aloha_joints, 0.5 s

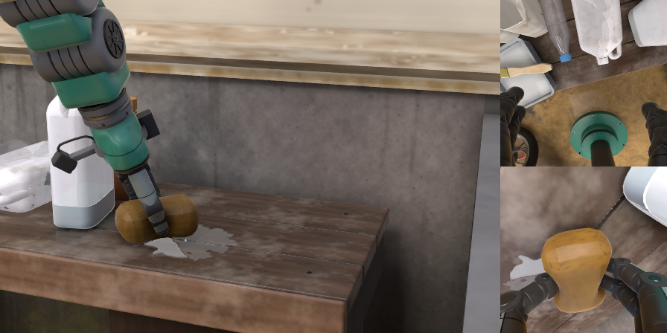R joints -9 29 -1 11 -17 8 -31, 868 -99 551, 41 -5 -91, 51 84 19, 32, tips 0 -28 146, 12 22 147, -12 21 147. L joints -1 19 -2 16 2 19 93, 726 179 764, 0 0 -100, 0 -100 0, 126, tips 0 75 145, 12 -74 147, -12 -74 147. Camera 253 -705 855, 77 57 -27, 60 -80 1
[-0.016, 0.334, -0.031, 0.281, 0.039, 0.338, 1.617, 1.00, 0.000, 0.075, 0.145, 0.012, -0.074, 0.147, -0.012, -0.074, 0.147, -0.159, 0.514, -0.020, 0.194, -0.300, 0.145, -0.543, 0.26, 0.000, -0.028, 0.146, 0.012, 0.022, 0.147, -0.012, 0.021, 0.147]

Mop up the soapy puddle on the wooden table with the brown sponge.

[-0.016, 0.334, -0.031, 0.281, 0.039, 0.338, 1.618, 1.00, 0.000, 0.075, 0.145, 0.012, -0.074, 0.147, -0.012, -0.074, 0.147, -0.170, 0.481, 0.036, 0.260, -0.417, 0.092, -0.488, 0.14, 0.000, -0.025, 0.145, 0.012, 0.019, 0.146, -0.012, 0.019, 0.146]
